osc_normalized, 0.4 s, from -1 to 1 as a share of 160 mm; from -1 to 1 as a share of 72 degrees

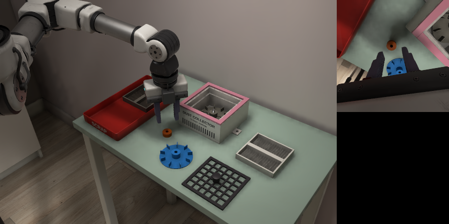R 627 -45 67, 1 1 -100, 89 -46 0, 40. Base. Camera 169 -662 674, 48 63 -61, 78 -63 -5

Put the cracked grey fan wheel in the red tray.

[0.378, -0.118, 0.214, -0.007, 0.001, 0.000, 0.34, 0.000, 0.000, 0.000]
